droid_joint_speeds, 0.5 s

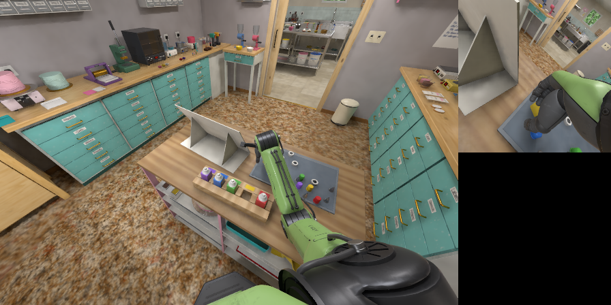R joints 23 19 103 -94 30, 567 -309 135, 0 0 -100, 85 -53 0, 36, tips 15 21 125, 24 72 126, 6 72 125, -10 40 66. Torso joints 769. Base. Head -17 46. Camera 128 -23 685, 66 -21 -72, -30 -95 0

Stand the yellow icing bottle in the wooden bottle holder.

[0.01, -0.01, -0.01, 0.00, 0.00, 0.62, 0.000, 0.000, 0.000, 0.000, 0.000, 0.000, 0.000, 0.000, 0.000, 0.000, 0.000, 0.000, 0.000, 0.000, 0.000, -0.184, 0.00, 0.00]
